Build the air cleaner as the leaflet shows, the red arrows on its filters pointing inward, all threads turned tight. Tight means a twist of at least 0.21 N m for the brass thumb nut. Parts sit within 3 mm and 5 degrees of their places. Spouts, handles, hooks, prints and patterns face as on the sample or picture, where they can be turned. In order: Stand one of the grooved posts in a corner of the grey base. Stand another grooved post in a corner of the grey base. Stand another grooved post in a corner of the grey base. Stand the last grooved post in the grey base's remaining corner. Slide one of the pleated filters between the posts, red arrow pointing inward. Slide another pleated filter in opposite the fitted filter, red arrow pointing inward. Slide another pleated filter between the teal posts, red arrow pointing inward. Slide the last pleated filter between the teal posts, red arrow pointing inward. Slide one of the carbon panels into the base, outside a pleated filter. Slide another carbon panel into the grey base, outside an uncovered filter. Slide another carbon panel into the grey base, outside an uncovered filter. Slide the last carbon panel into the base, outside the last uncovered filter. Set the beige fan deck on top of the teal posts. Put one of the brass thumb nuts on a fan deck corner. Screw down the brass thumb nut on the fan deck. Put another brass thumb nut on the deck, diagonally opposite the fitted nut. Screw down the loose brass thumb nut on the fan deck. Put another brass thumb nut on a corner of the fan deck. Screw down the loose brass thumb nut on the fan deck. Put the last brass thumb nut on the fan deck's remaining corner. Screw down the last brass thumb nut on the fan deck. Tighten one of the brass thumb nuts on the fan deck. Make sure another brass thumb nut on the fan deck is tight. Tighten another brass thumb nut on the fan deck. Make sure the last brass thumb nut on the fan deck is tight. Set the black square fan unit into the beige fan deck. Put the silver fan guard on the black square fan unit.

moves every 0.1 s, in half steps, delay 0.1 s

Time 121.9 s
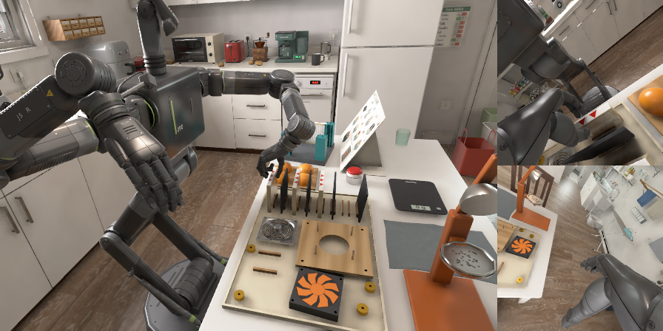C528 R455574368500600500578500437096t515488623i521606624m504606625r487607622l472604602e367564376 L515646496500600500597500474026t515474625i524433626m507433626r490460566l479461560e530578559

L500508502
hold
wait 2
Lt500495500i500504500m500504500
Lt500493500i500506500m500507500
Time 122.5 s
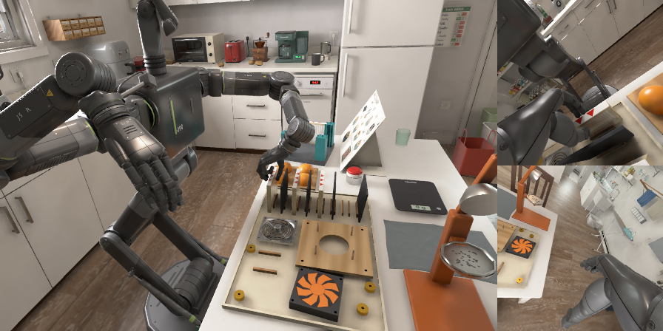C528 R455574367500600500578500437096t515488623i521606624m504606625r487607622l472604602e367564376 L515646496500600500596500474026t515474625i524433626m507433626r490460566l479461560e530578559

Lm500507499
Lt500494499i500506499m500507499
Lt500494500i500506500m500506500
Lt500499500i500505500m500501500
